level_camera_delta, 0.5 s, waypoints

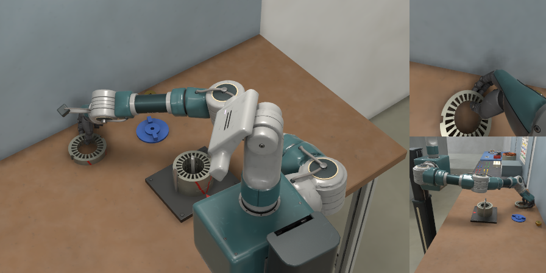R -353 1402 1312, -20 97 -12, -29 5 96, 17, tips 15 30 124, 25 63 125, 6 62 125, -10 40 58, -21 40 53. Base. Camera 1420, -1 73 68, 100 1 0

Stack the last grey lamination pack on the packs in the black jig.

R506460497500499501485t505538482i496481492m499483492r500501498l500501499 B500500500
